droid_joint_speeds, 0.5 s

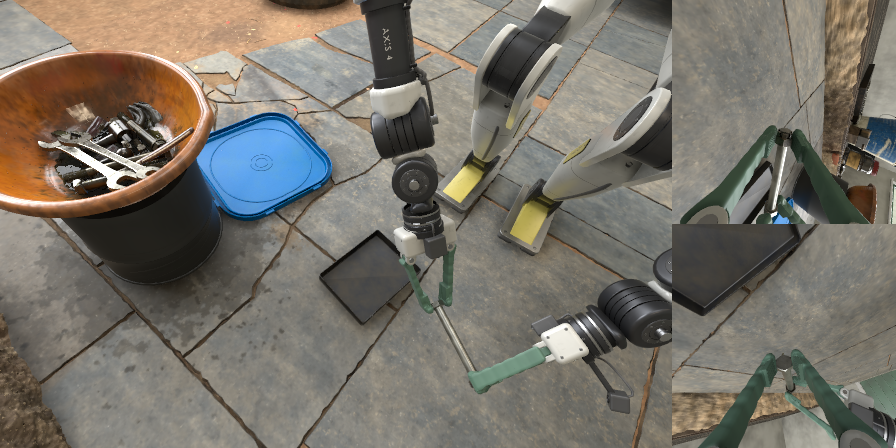R joints 75 12 -112 54 6 -5 61, 461 4 144, 25 59 -77, -85 52 12, 23. L joints 52 17 -68 50 20 4 -56, 537 135 151, 68 -40 -62, 50 -36 79, 22. Torso joints 128. Camera 792 -38 747, -47 -29 -83, -62 78 8

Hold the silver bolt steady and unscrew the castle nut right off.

[0.00, 0.00, 0.00, 0.00, -0.01, 0.00, 0.01, 1.00, 0.00, 0.00, 0.00, 0.00, 0.00, 0.00, 0.00, 1.00, 0.000]
